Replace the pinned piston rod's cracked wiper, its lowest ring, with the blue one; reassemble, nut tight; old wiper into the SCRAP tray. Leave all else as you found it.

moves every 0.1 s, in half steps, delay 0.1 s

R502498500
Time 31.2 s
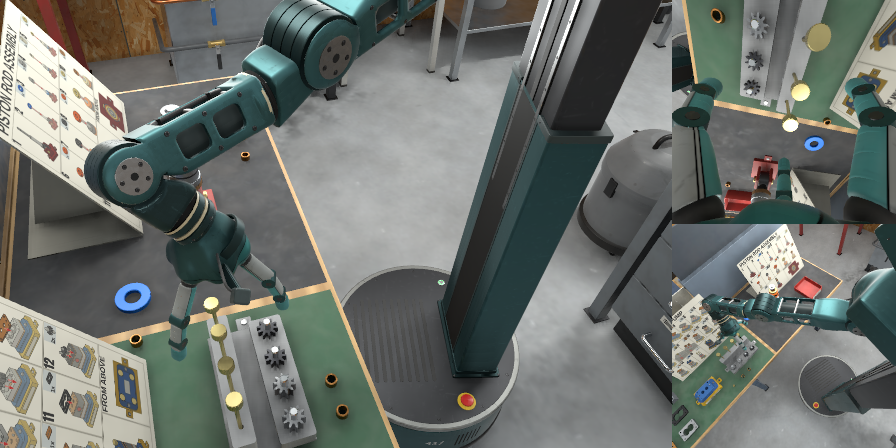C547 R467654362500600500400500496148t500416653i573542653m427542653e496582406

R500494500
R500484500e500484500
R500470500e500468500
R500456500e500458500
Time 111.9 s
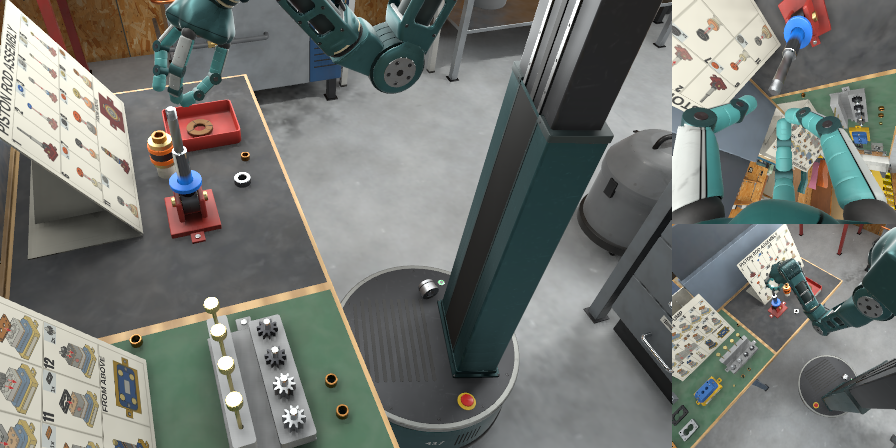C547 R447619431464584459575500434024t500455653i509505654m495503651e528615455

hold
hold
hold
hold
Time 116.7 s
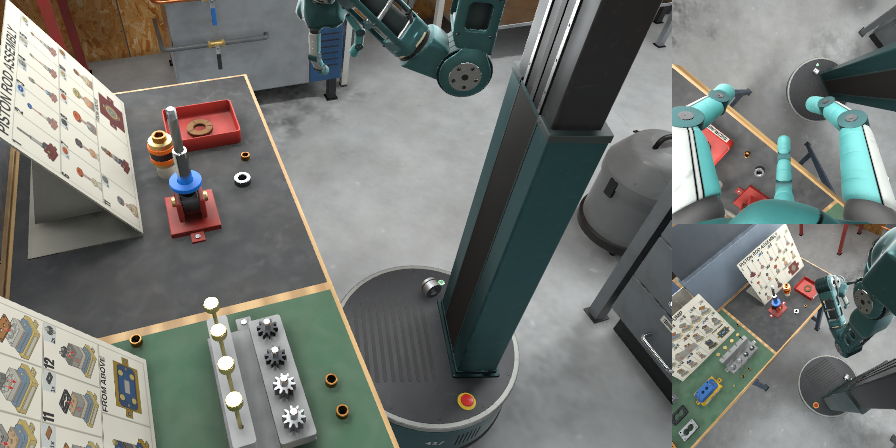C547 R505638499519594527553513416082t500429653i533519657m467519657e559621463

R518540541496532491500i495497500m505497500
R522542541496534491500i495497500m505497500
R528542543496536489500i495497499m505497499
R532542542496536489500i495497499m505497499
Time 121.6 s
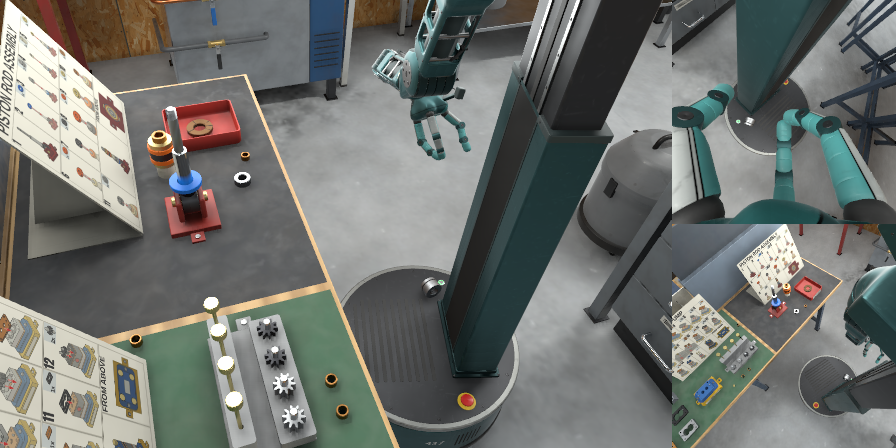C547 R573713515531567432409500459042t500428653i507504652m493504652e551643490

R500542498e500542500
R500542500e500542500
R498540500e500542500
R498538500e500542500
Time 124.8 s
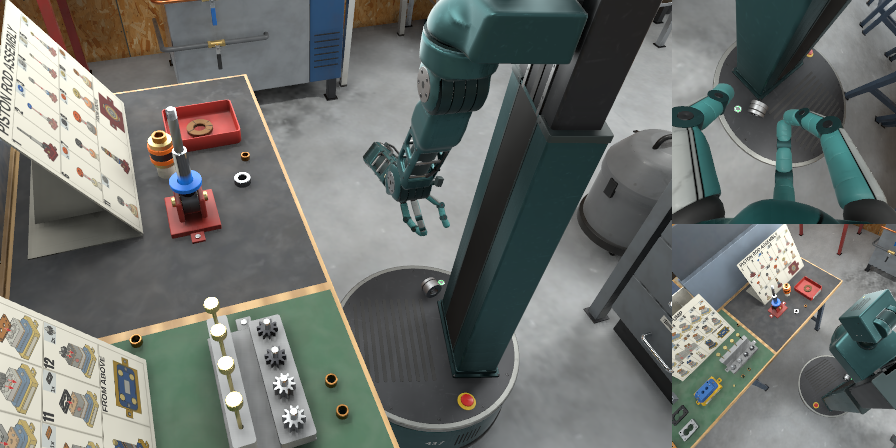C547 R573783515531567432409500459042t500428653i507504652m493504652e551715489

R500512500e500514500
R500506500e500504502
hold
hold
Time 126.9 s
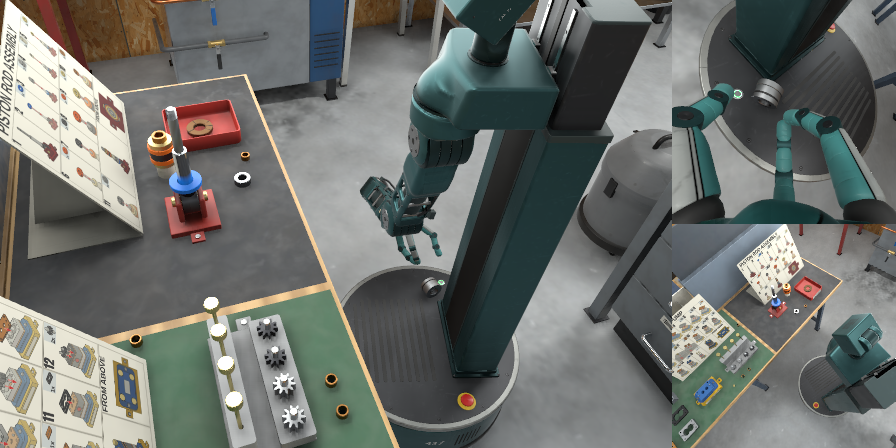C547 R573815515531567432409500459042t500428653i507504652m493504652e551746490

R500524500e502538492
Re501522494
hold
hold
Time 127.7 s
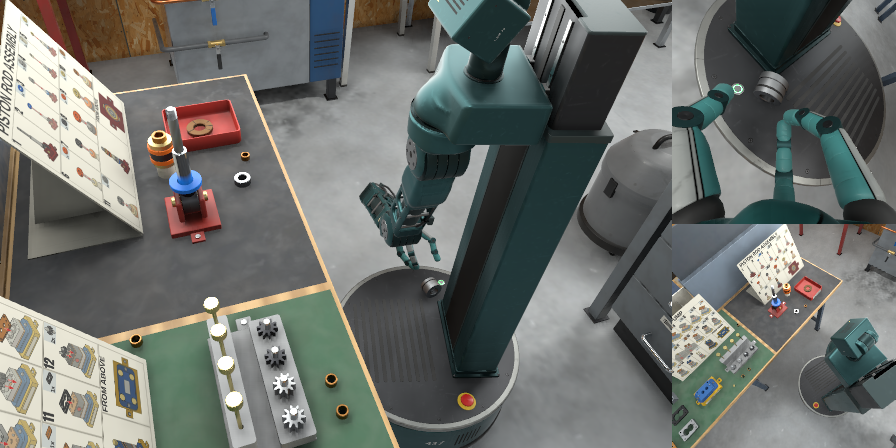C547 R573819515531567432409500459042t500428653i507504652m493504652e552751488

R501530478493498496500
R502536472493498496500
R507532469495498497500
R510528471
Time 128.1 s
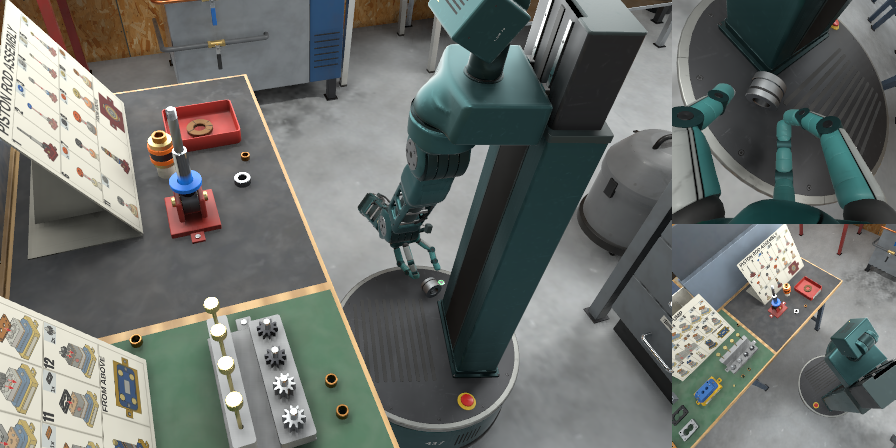C547 R574826509533562429409500458042t500428653i507504652m493504652e550750491

R512524474500500500500
R511520476
R512516484
R510510490
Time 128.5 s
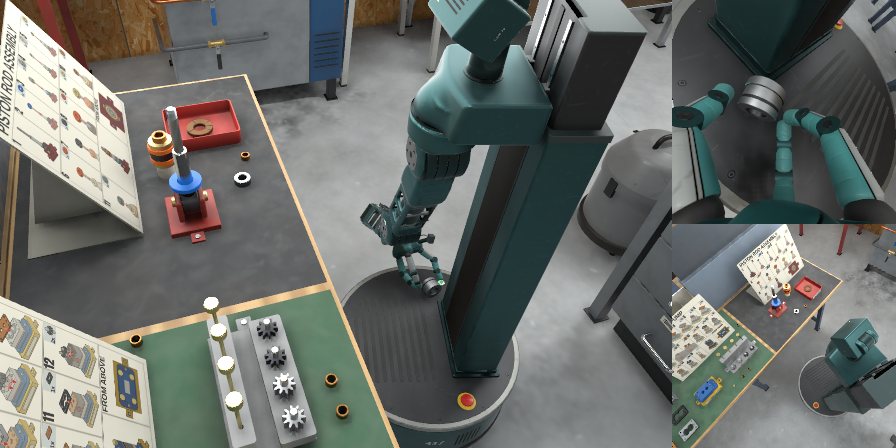C547 R576830504533562429409500458042t500428653i507504652m493504652e551751489

R507504497
hold
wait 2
R500502498
R502504498
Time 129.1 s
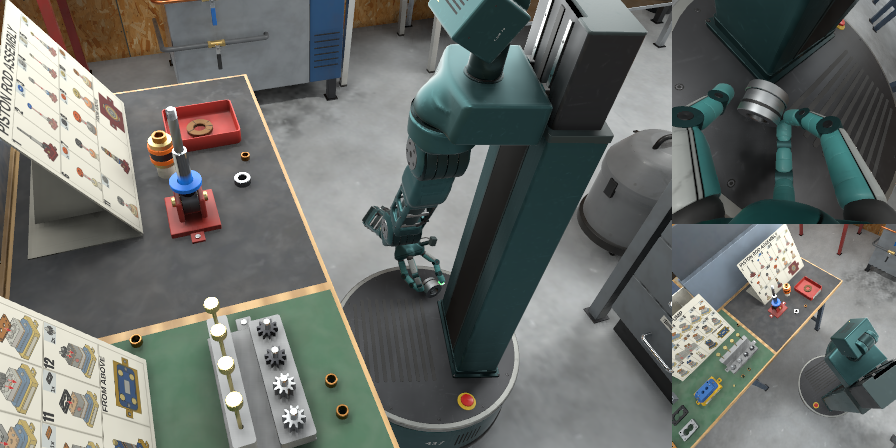C547 R577831503533562429409500458042t500428653i507504652m493504652e552751489

R502504498
hold
hold
Rt500511501
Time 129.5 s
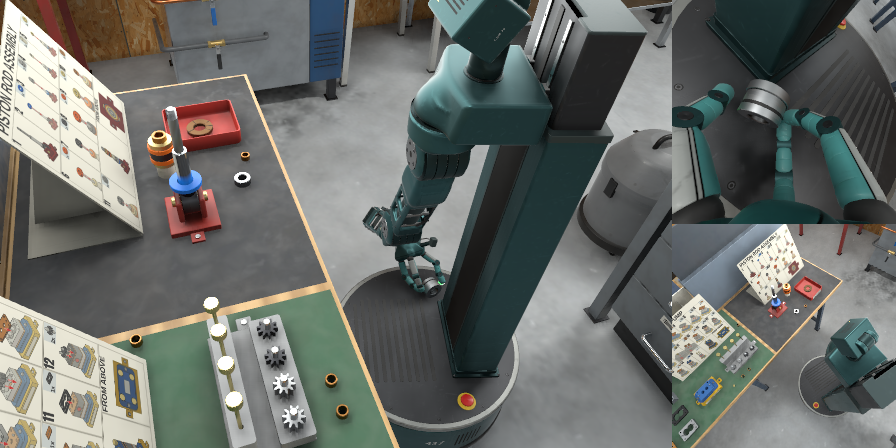C547 R577831503533562429409500458042t500428653i507504652m493504652e552751489

Rt500516502
Rt500516501
Rt500516500
Rt500516499
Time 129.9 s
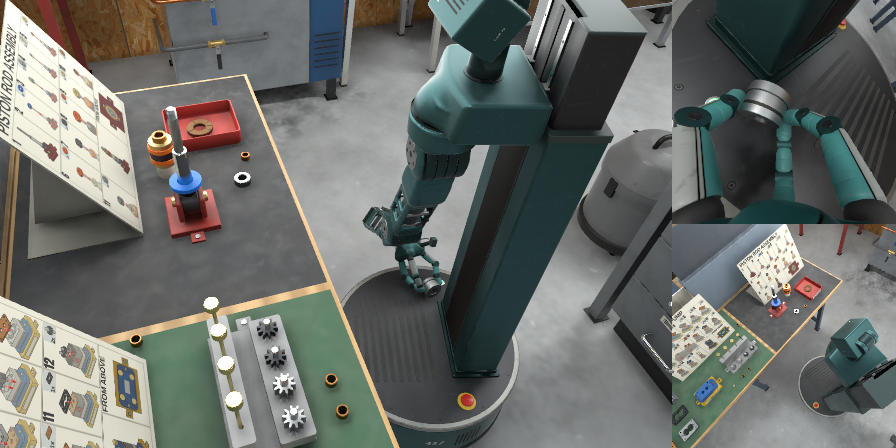C547 R577831503533562429409500458033t500442654i507504652m493504652e552751489

Rt500516499i497499499m503498499
Rt500516499i495497499m505497498
Ri494497498m507496497
Ri493496497m508496496
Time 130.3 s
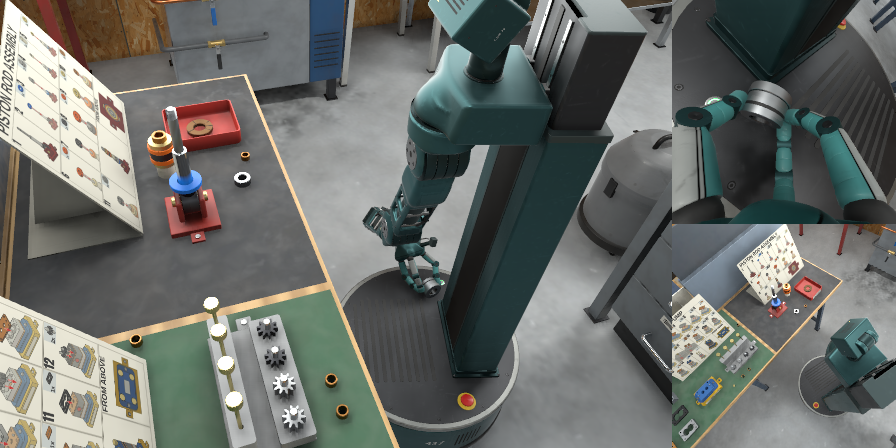C547 R577831503533562429409500458032t500444654i508504653m492504652e552751489

Ri492495495m508495495
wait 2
R500494500
R498488502
R497482505
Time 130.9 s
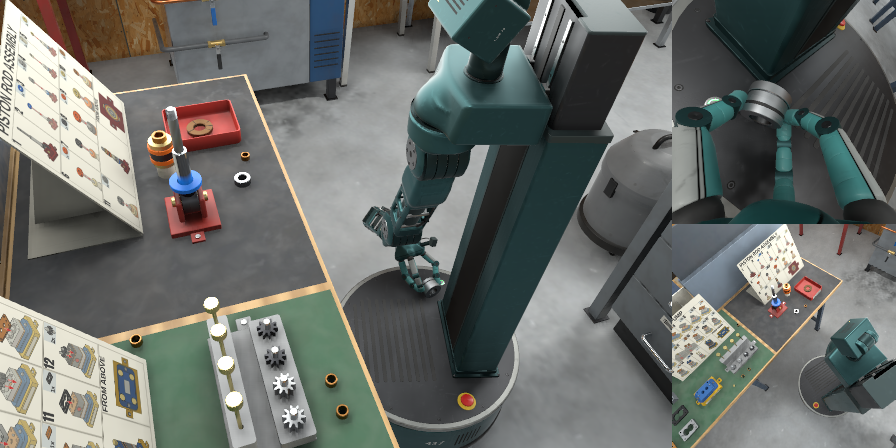C547 R577830503533562429409500458031t500444654i507504652m493504652e552751489

R495478513
R491472523
R486472530
R488476526
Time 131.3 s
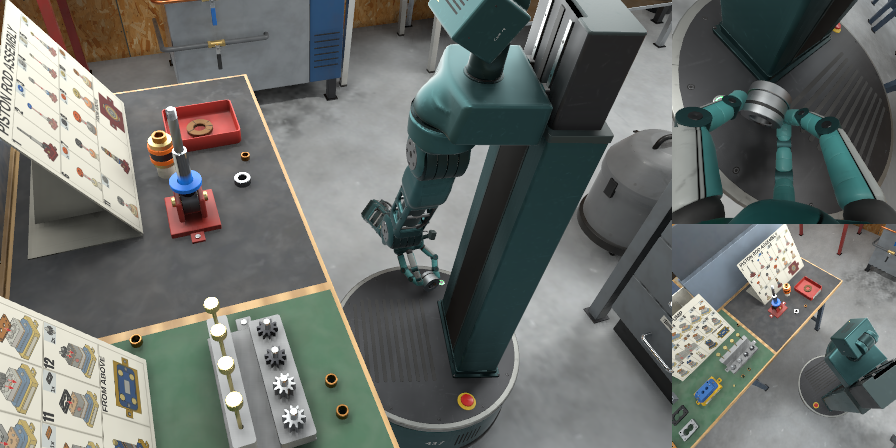C547 R576825507533562429409500458031t500444654i507504652m493504652e552751487

R492484519
R496492509
hold
hold
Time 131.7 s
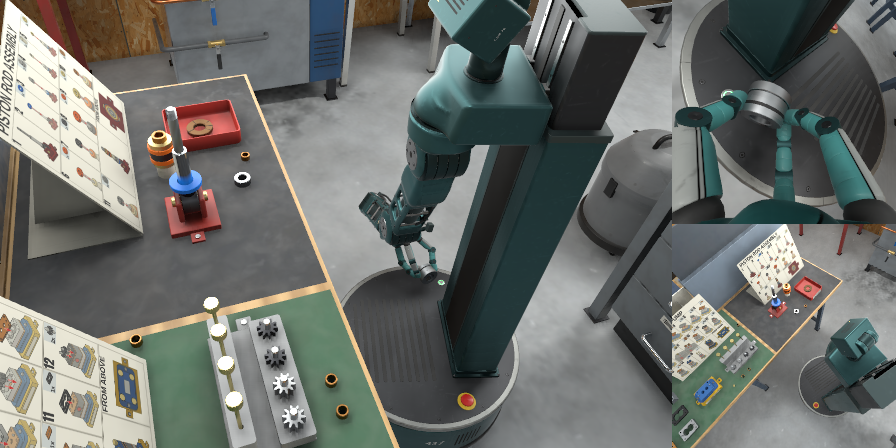C547 R574823510533562429409500458031t500444654i507504652m493504652e551750490

R500498500
R500492500e500492502
R500486500e499484504
R500480500e499478504
R500474500e500474502
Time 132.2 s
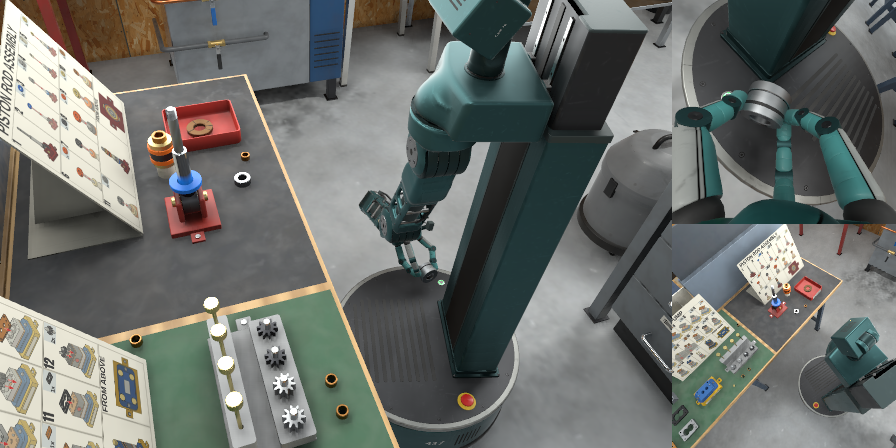C547 R574820510533562429409500458031t500444654i507504652m493504652e551748490

R500466500e500468500
R500460500e500462502
R500456500e500458500
R500450500e501458496
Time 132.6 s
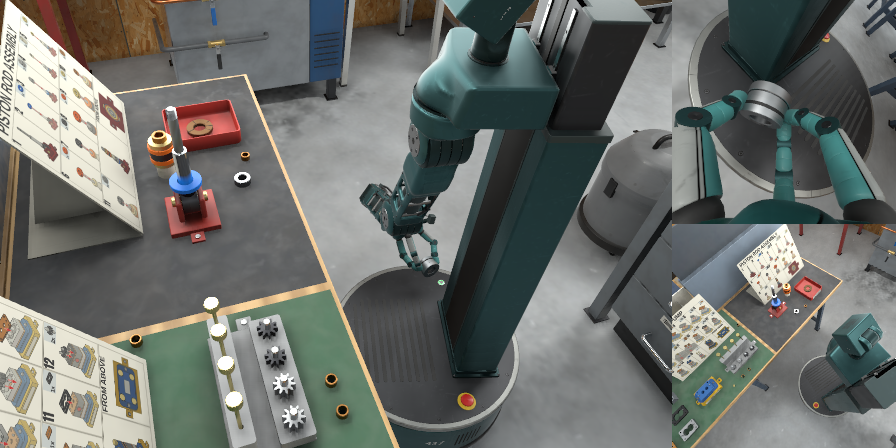C547 R574813510533562429409500458031t500444654i507504652m493504652e551742490

R500444500e502460492
R500448498e501460494
R500454498e500456500
R500456500e499454504
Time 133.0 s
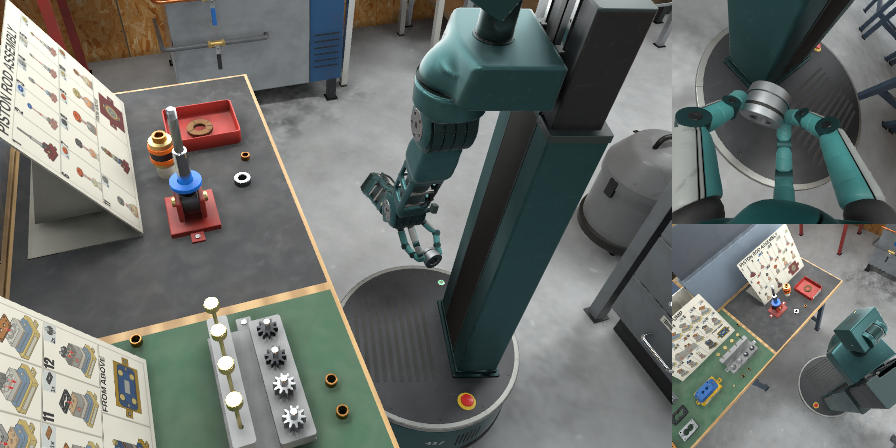C547 R574802510533562429409500458031t500444654i507504652m493504652e551733489

R500456502e499454504
R500456502e499456504
R500454500e500456502
R500454500e500456502
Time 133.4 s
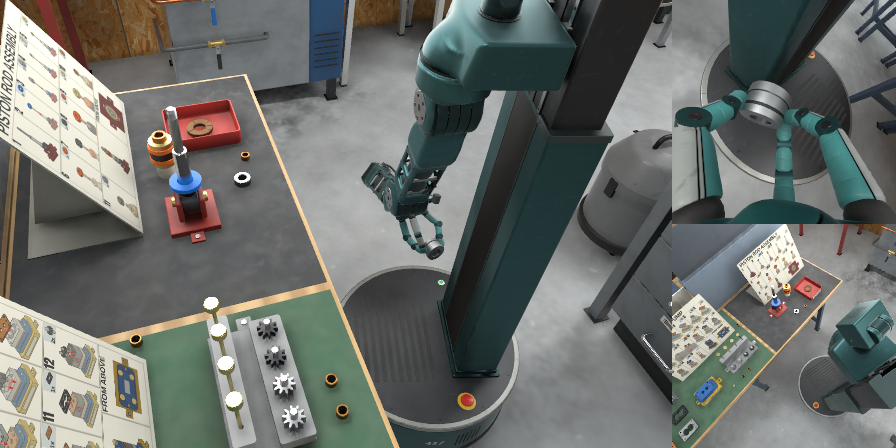C547 R574793510533562429409500458031t500444654i507504652m493504652e551724489

R500454500e500456500
R500456500e500456502
R500456500e500456502
R500456500e500456502
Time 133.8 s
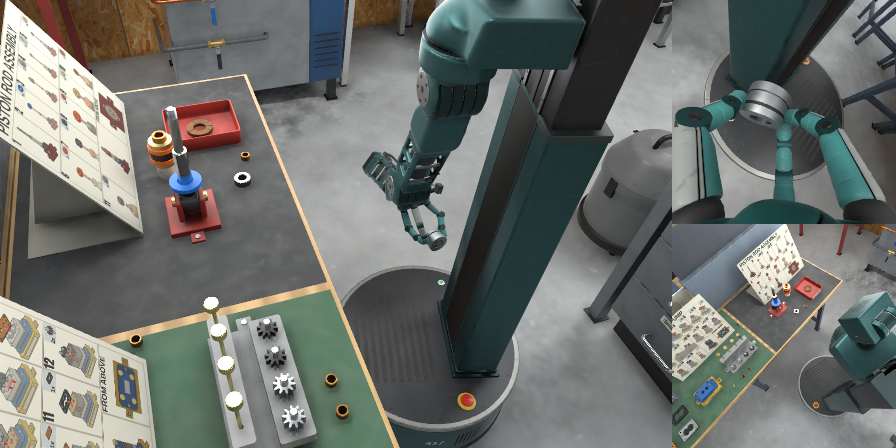C547 R574784510533562429409500458031t500444654i507504652m493504652e551714489

R500454500e500456500
R500456500e500456502
R500454500e500456500
R500456500e500456502
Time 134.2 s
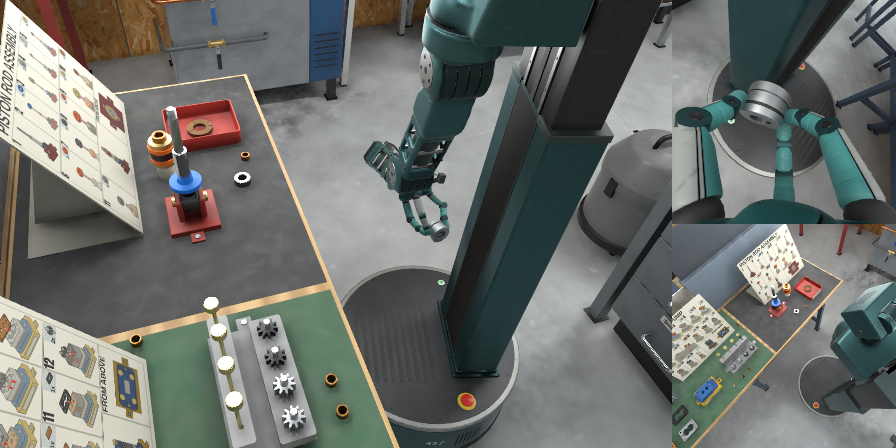C547 R574774510533562429409500458031t500444654i507504652m493504652e551705489

R500454500e500456500
R500456500e500456502
R500454500e500456500
R500456500e500456502
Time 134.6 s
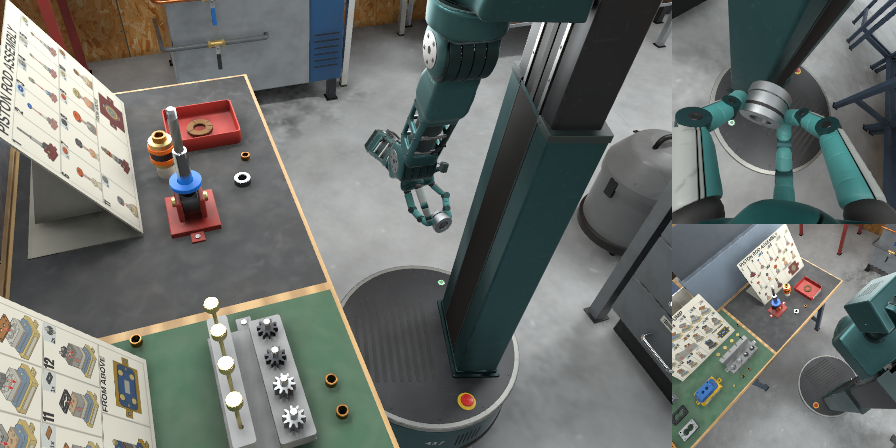C547 R574764510533562429409500458031t500444654i507504652m493504652e551693489

R500454500e500456502
R500454500e500456502
R500456500e500456502
R500458500e500456502
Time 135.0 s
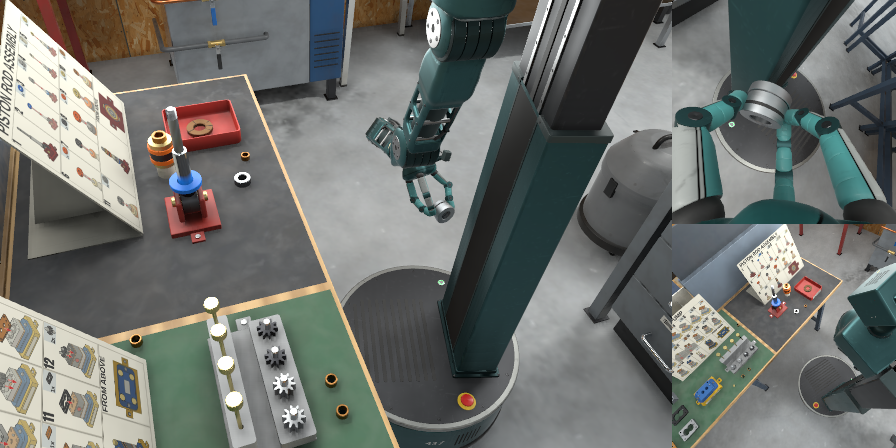C547 R574755510533562429409500458031t500444654i507504652m493504652e551686489

R500456500e500456502
R500452500e500456500
R500454500e500456502
R500456500e500456502
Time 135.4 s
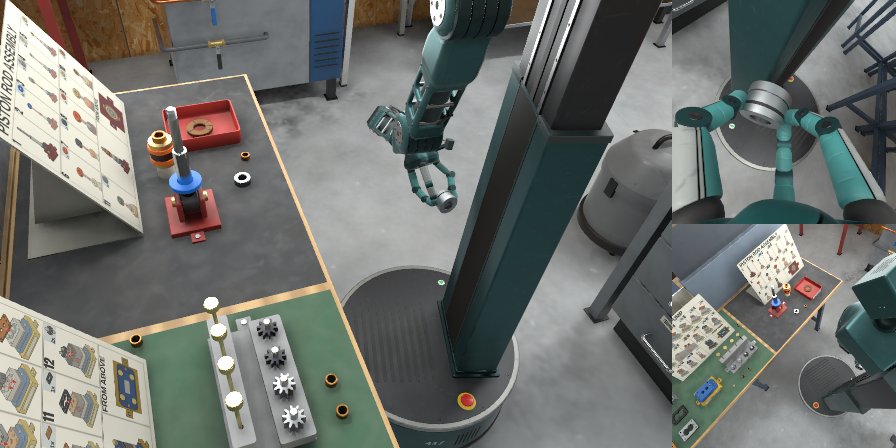C547 R574746510533562429409500458031t500444654i507504652m493504652e551677489

R500456500e500456502
R500456500e500456502
R500456500e500456502
R498456500e500456502
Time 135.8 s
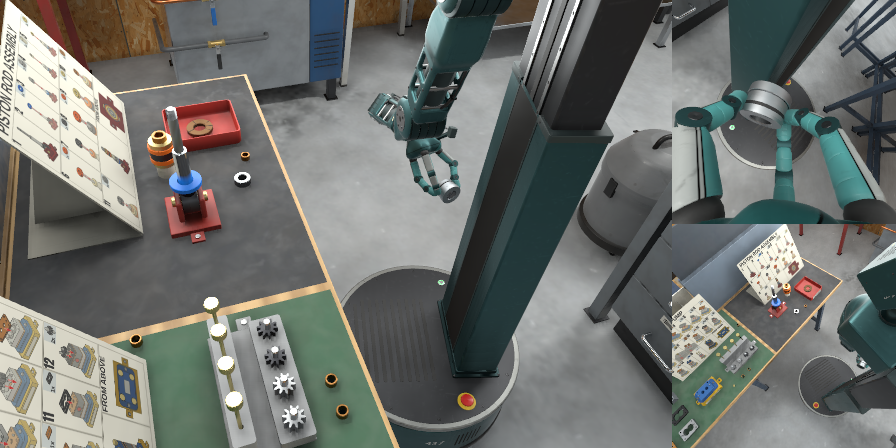C547 R574737510533562429409500458031t500444654i507504652m493504652e551667489

R498454500e500456500
R500456500e500456502
R500462500e499454506
R500468500e497454512
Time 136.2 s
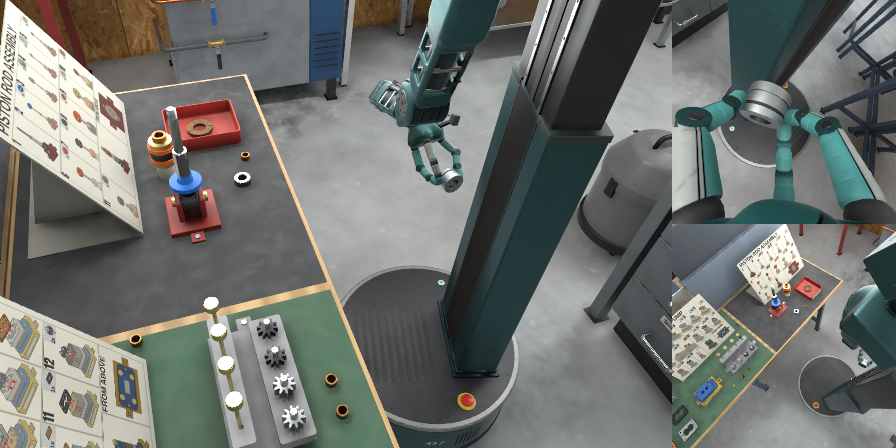C547 R574728510533562429409500458031t500444654i507504652m493504652e551658489

R500476498e498466508
R500482500e499480504
R500488500e500492500
hold
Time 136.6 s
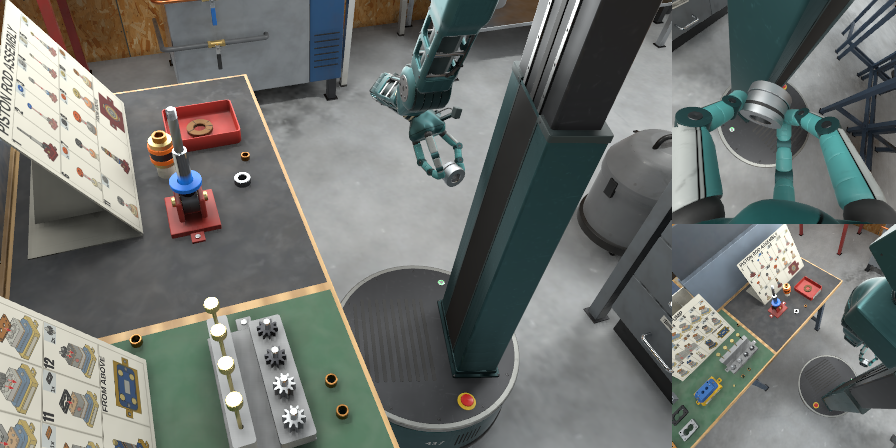C547 R574723510533562429409500458031t500444654i507504652m493504652e551650490

hold
hold
R500496500
R500490500e500492502
R500476500e500476502
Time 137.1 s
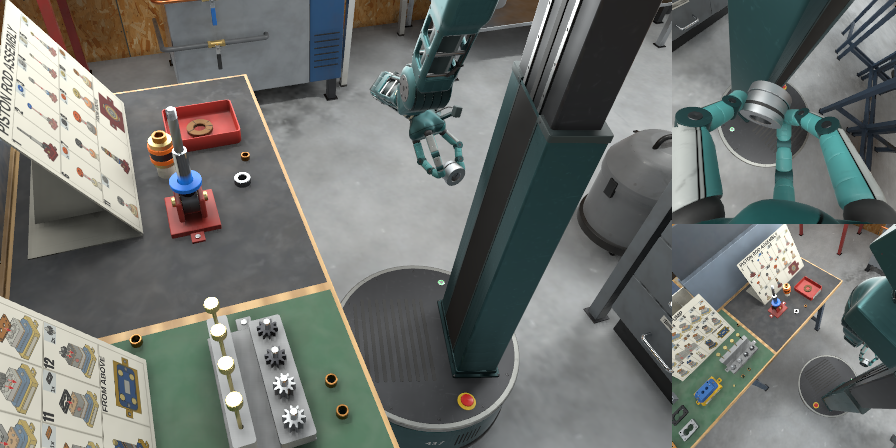C547 R574722510533562429409500458031t500444654i507504652m493504652e551650490

R500462500e499462504
R500452500e500456498
R500444500e502458492
R500444500e502460492
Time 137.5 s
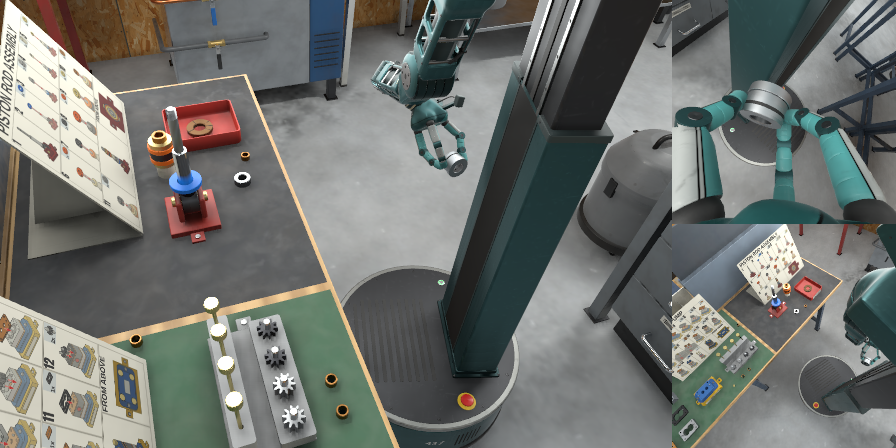C547 R574714510533562429409500458031t500444654i507504652m493504652e551643490

R500452498e500458498
R500456500e499454504
R500456500e499454504
R500454502e500456502
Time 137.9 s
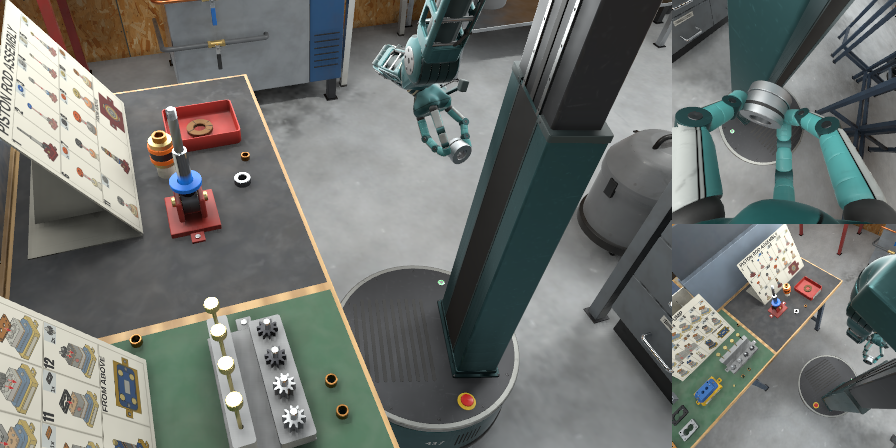C547 R574704510533562429409500458031t500444654i507504652m493504652e551634489

R500454500e500458500
R500456500e500456502
R500456498e500456502
R500458500e499454506
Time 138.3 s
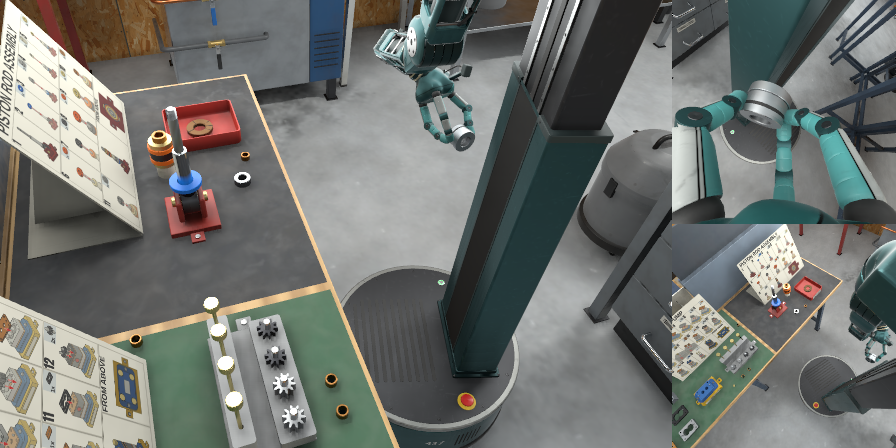C547 R574694510533562429409500458031t500444654i507504652m493504652e551625489

R500468500e497454512
R500484500e497470512
Re499492504
hold
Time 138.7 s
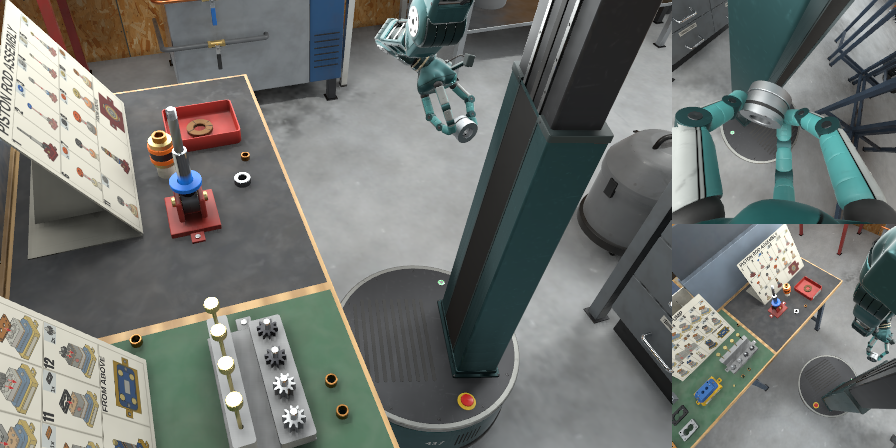C547 R574689510533562429409500458031t500444654i507504652m493504652e551616490

hold
hold
R492498498500498502500
R484502497499496504500
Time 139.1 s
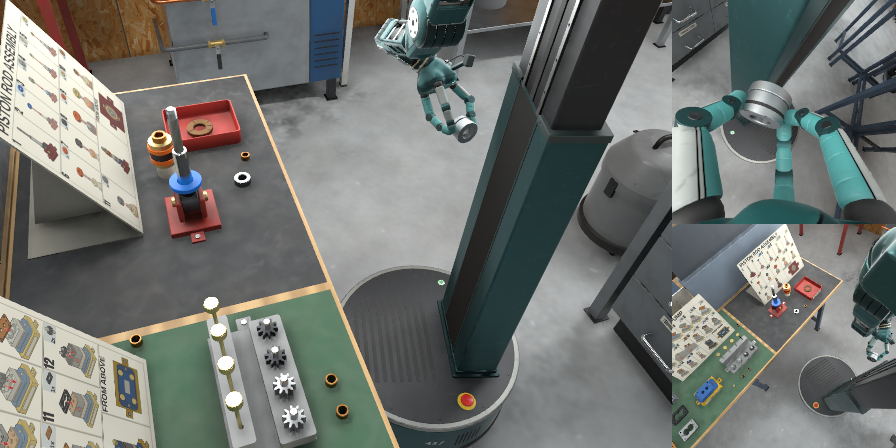C547 R574689510533562429409499458031t500444654i507504652m493504652e551617490

R471506492498490508500
R458508485497486514500
R441508481498482520500
R428506481499478524500
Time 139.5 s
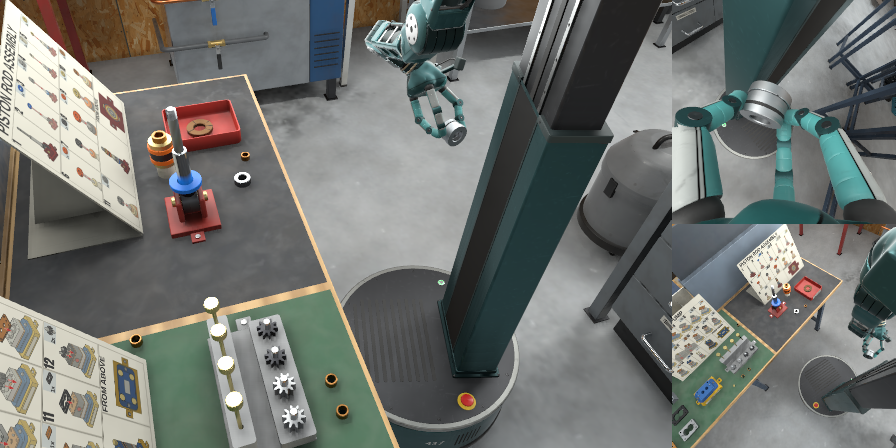C547 R567691508534563431413492451031t500444654i507504652m493504652e550617487

R421502479500476529500
R416498480500478531500
R414492482502480531500
R414486482504480531500
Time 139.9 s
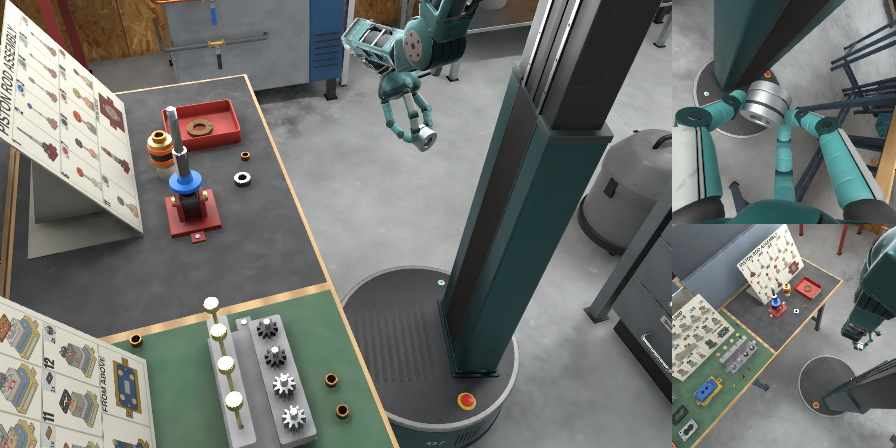C547 R550691504532570436426476437031t500444654i507504652m493504652e549619478

R414480482504480531500
R412474481503482533500
R412466481505482534500
R413460477505484534500
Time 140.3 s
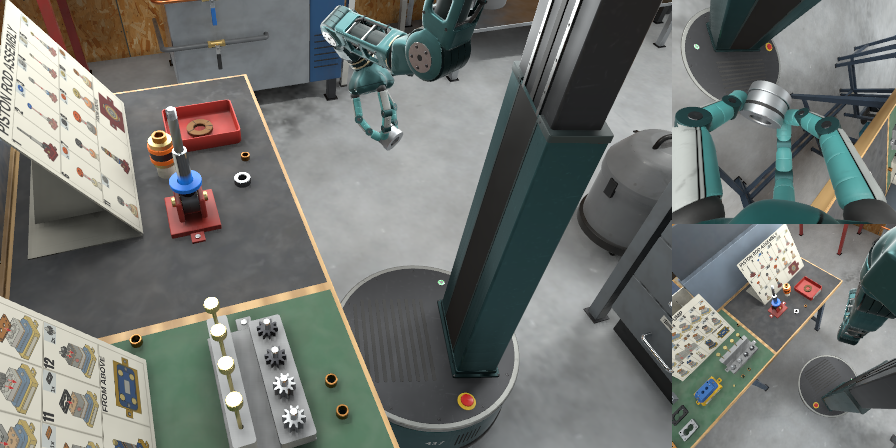C547 R531687500524579443444463426031t500444654i507504652m493504652e550620472

R415456476503484533500
R418452474503482533500
R418446472503482533500
R421440469503482533500
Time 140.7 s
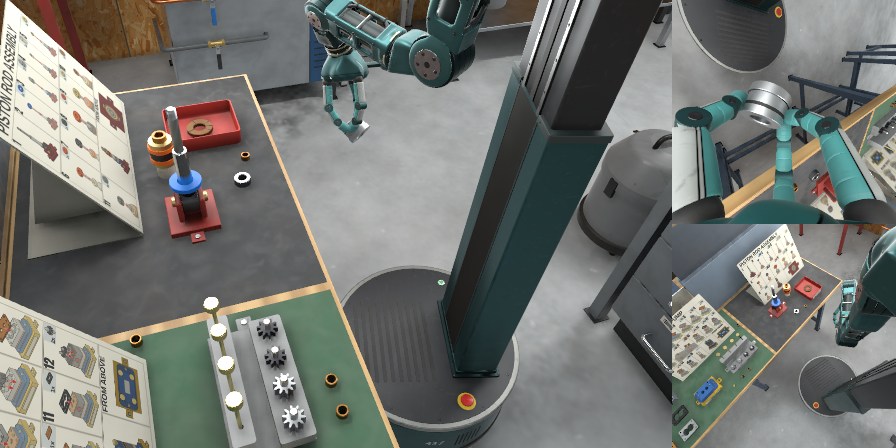C547 R511676494510586449467455417031t500444654i507504652m493504652e551621468

R423438467503482533500
R426436464503482533500
R431432461503482533500
R435430458501482533500
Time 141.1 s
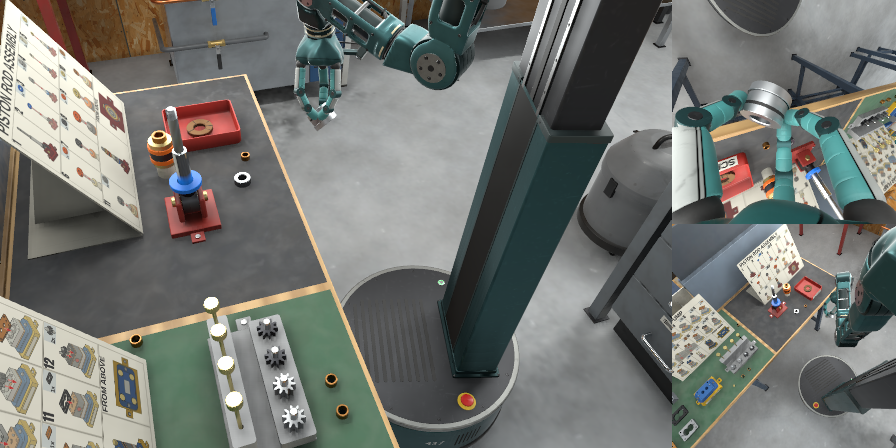C547 R497665488498588452487452413031t500444654i507504652m493504652e551621467

R438430454501482533500
R441430453501480533500
R443428449504480531500
R446428448504480531500
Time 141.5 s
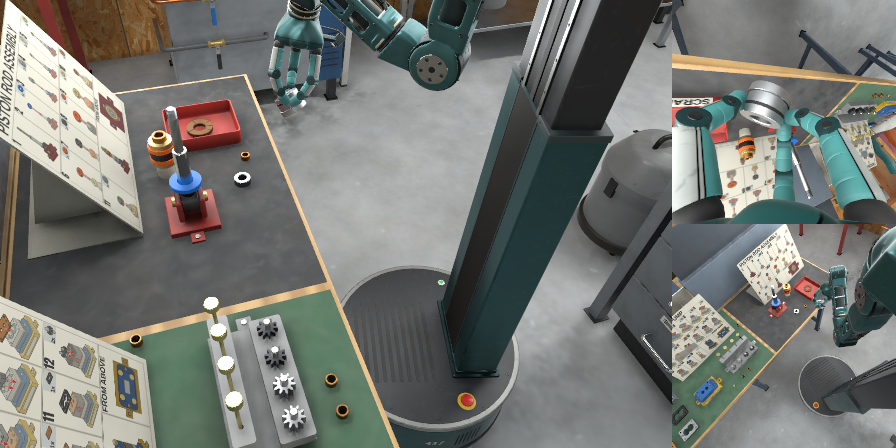C547 R483650478484587453511454412031t500444654i507504652m493504652e550621466

R449428444502478531500
R451430443502478531500
R451432441504478531500
R454434439504478529500
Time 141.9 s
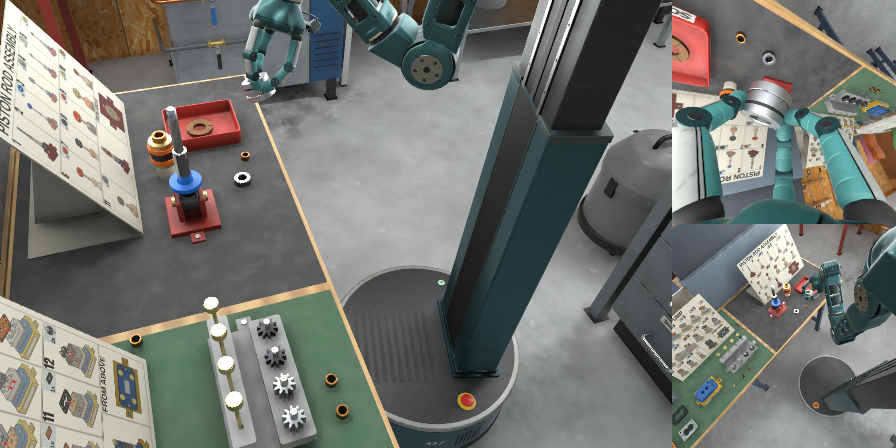C547 R472635466472583452535462414031t500444654i507504652m493504652e546620466

R453436435504476529500
R451440430504476529500
R450446428506476530500
R448454426508476528500
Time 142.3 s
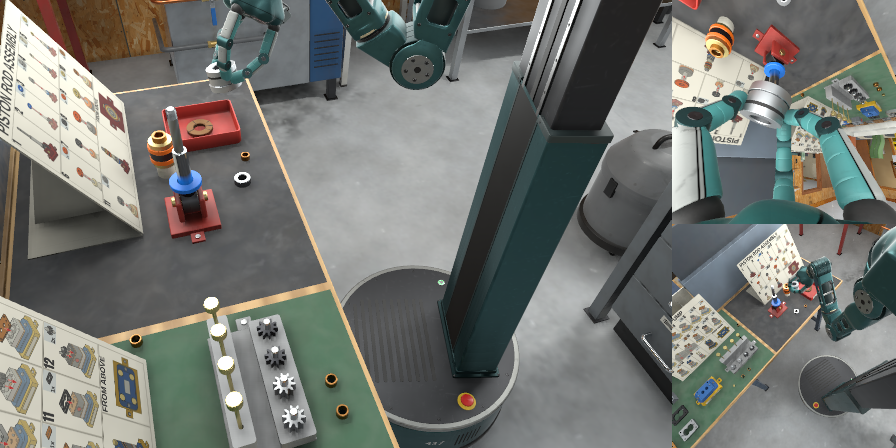C547 R461622452463578450556475421031t500444654i507504652m493504652e540619465

R448466426511478525500
R449480430512478521500
R460498440513482517500
R469510455510486512500
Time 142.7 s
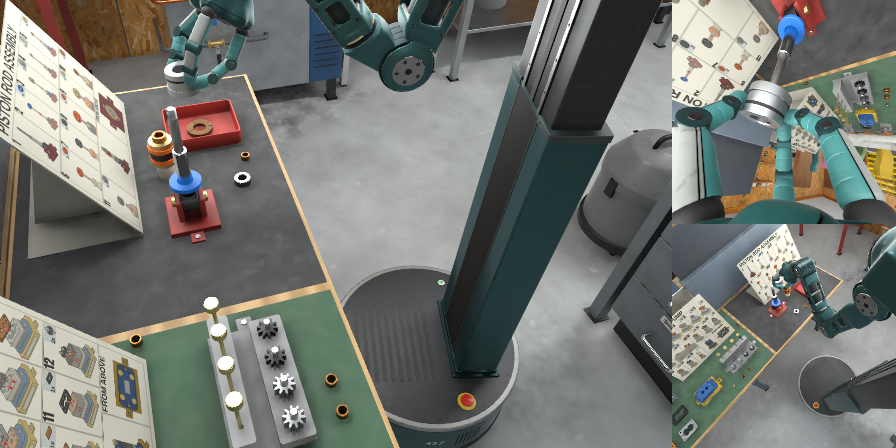C547 R450616436459576450571492430031t500444654i507504652m493504652e533618460

R483516474507492506500
R492514488503496503500
R498510498
R500504500
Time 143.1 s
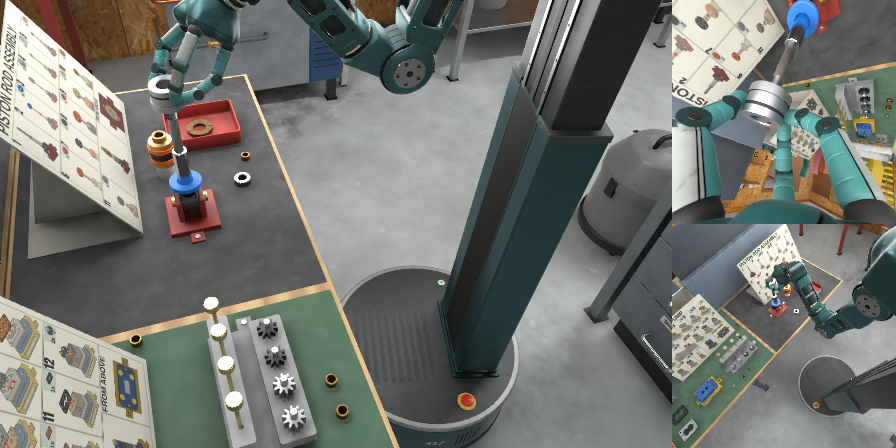C547 R447619431459577451575498434031t500444654i507504652m493504652e533617458

hold
hold
R502504502497500503500
R502510502495500505500
R502520502
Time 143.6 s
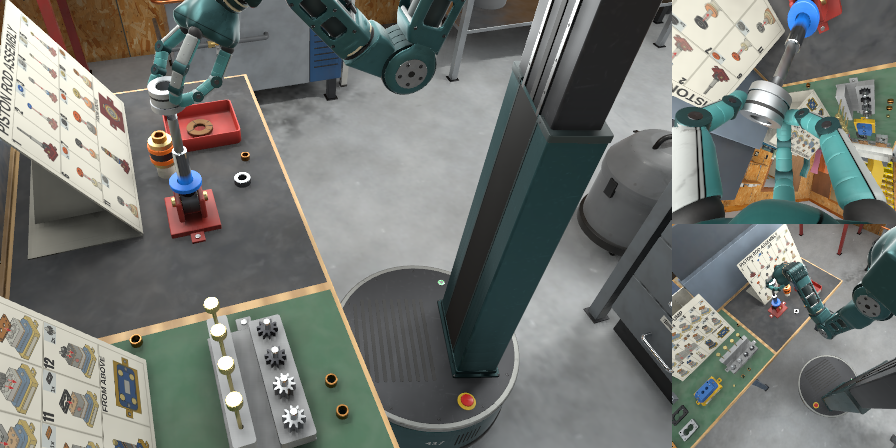C547 R447620431458576450575498434031t500444654i507504652m493504652e534618458

R500532500
R500548500
R500558500
R502564500
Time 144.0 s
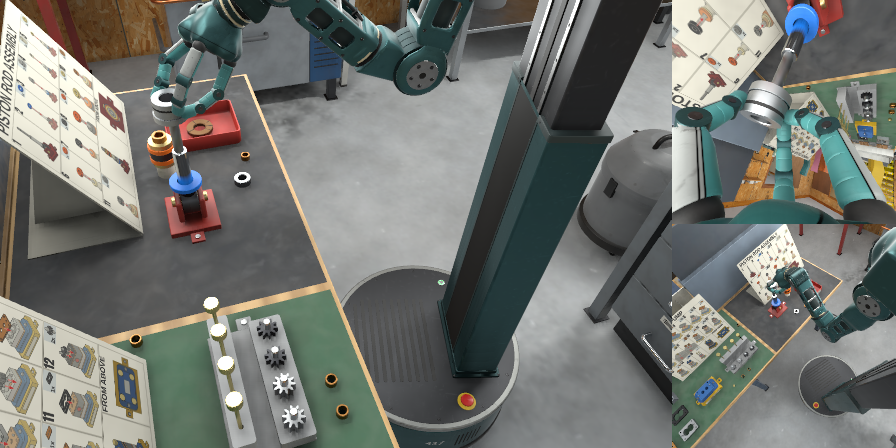C547 R447626431457575449575498434031t500444654i507504652m493504652e539619460

R502560500
R502546500
R502532500
R500522500
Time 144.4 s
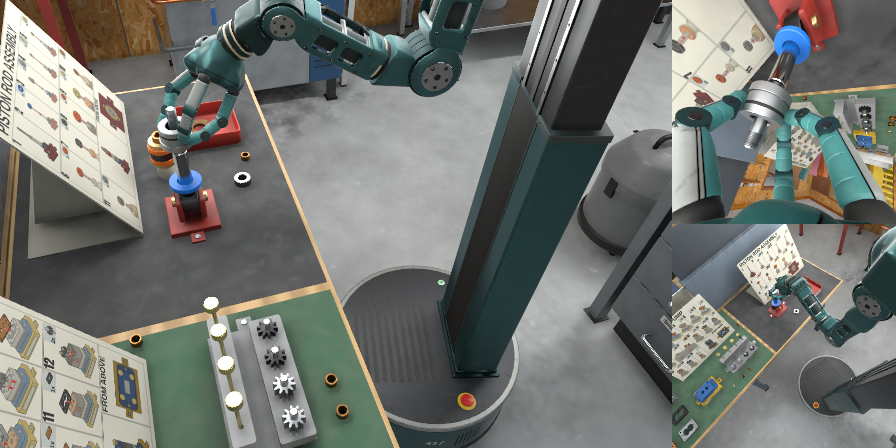C547 R447639431457575449575498434031t500444654i507504652m493504652e545620461

R500520500
R500526500
R500534500
R502546500
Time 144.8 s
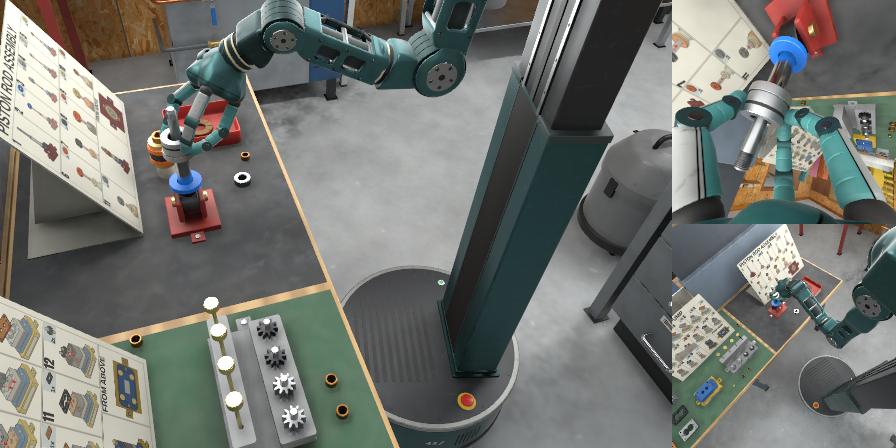C547 R447644431457575449575498434031t500444654i507504652m493504652e547620461

R500550500
R500546500
R500538500
R500528502
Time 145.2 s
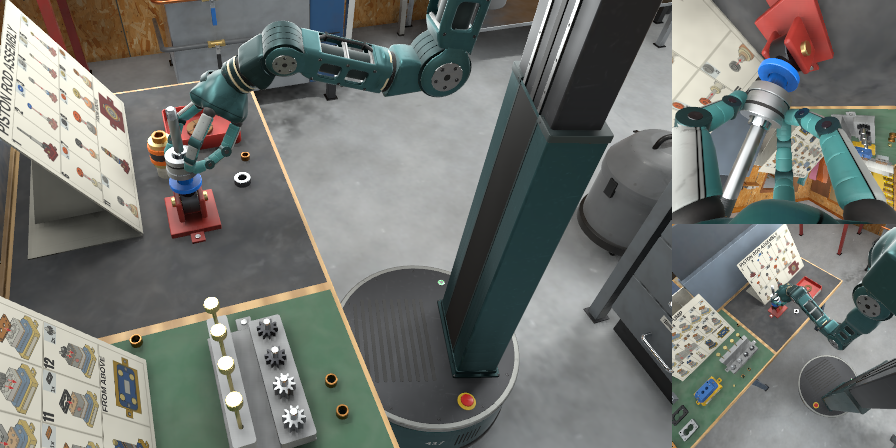C547 R447654431457575449575498434031t500444654i507504652m493504652e549621462

R500518500
R500508500
hold
hold
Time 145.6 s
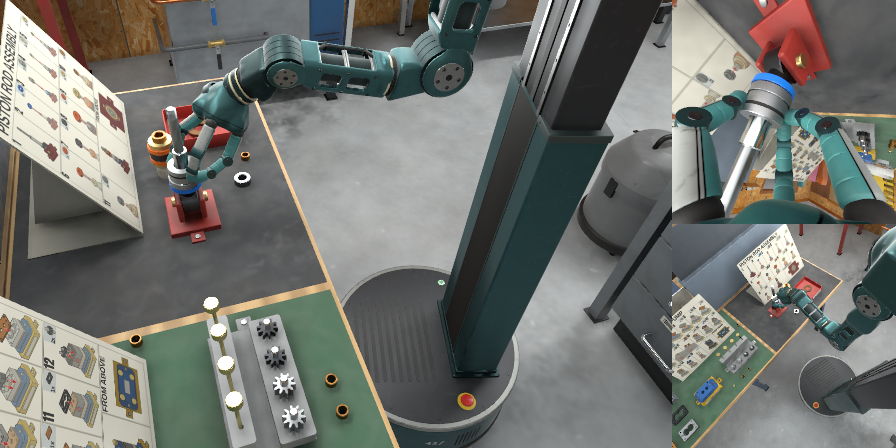C547 R447658431457575449575498434031t500444654i507504652m493504652e549621462

Rt500490499i498499499m502499499
Rt500487499
Rt500487498
Rt500488498
Rt500493499
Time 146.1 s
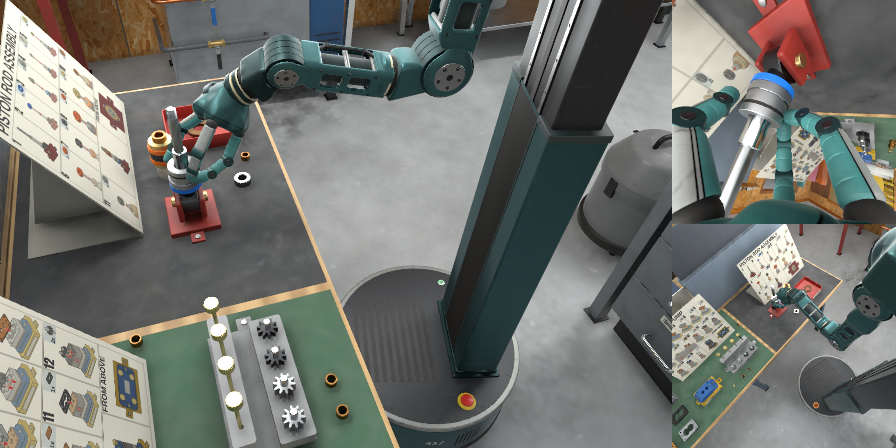C547 R447658431457575449575498434039t500433653i507504652m493504652e550621462

hold
R500500502t500500501
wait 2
R504494501t500532500i527516500m467519499
R511488504t500529500i531518500m458524497
